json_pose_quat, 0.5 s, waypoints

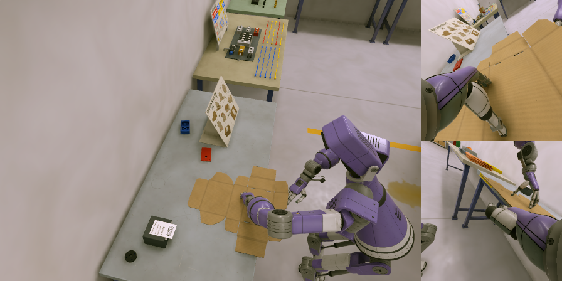R 294 -92 737, -5 21 -98, 50 85 16, 40, tips 56 92 68, 27 143 97, 3 149 107, -18 146 96. L 513 103 796, 2 -2 -100, -53 85 -3, 96, tips 15 14 122, 21 -104 125, 4 -106 126, -12 -107 122. Base. Camera 327 1020 2202, 30 -64 -71, -90 -44 2
{"right": {"position": [0.294, -0.092, 0.737], "rotation": [0.048, -0.253, -0.962, -0.094], "gripper": 0.040, "thumb": [0.056, 0.092, 0.068], "index": [0.027, 0.143, 0.097], "middle": [0.003, 0.149, 0.107], "ring": [-0.018, 0.146, 0.096]}, "left": {"position": [0.513, 0.103, 0.796], "rotation": [0.008, -0.278, 0.960, -0.012], "gripper": 0.096, "thumb": [0.015, 0.014, 0.122], "index": [0.021, -0.104, 0.125], "middle": [0.004, -0.106, 0.126], "ring": [-0.012, -0.107, 0.122]}, "base": [0.000, 0.000, 0.000]}

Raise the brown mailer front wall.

{"right": {"position": [0.282, -0.080, 0.763], "rotation": [0.044, -0.225, -0.968, -0.102], "gripper": 0.043, "thumb": [0.057, 0.091, 0.068], "index": [0.027, 0.144, 0.096], "middle": [0.005, 0.155, 0.100], "ring": [-0.019, 0.150, 0.090]}, "left": {"position": [0.511, 0.107, 0.784], "rotation": [0.003, -0.279, 0.960, -0.007], "gripper": 0.089, "thumb": [0.015, 0.008, 0.124], "index": [0.021, -0.106, 0.124], "middle": [0.002, -0.107, 0.127]}}
